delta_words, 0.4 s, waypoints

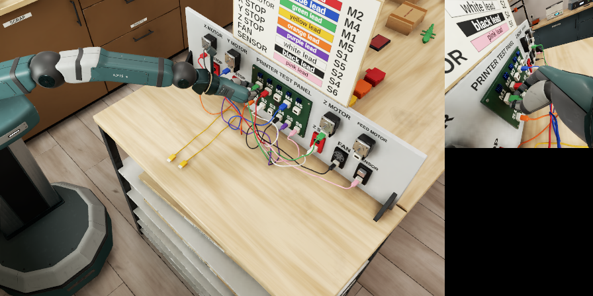R 91 854 911, 61 47 64, 67 14 -73, 4, tips 13 33 125, 16 60 126, 7 45 62. Base. Camera 1009, -1 78 62, 100 1 0

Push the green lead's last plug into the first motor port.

R left 1 down 3 near 4 tipnear 1 tipright 1 open 9t500494500i499506500m499498505 B500500501
